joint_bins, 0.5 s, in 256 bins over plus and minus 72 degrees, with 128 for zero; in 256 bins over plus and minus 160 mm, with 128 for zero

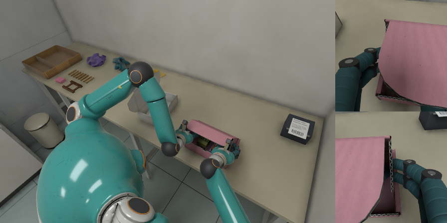R joints 63 73 -50 133 -156 60 -21, 548 -163 124, 83 27 -49, 32 -95 2, 0, tips 0 -7 145, 12 7 146, -12 7 145. L joints 149 11 -122 113 -102 82 65, 472 22 126, 77 40 -49, 45 -89 -2, 0, tips 0 7 145, 12 -12 148, -12 -10 146. Torso joints 439. Base. Camera 109 -436 855, 33 62 -71, 83 -55 -10

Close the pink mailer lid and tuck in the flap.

128 128 128 128 128 128 128 0 128 128 128 128 128 128 128 128 128 128 128 128 128 128 128 128 96 128 148 129 128 110 126 128 105 129 128 128 128 128
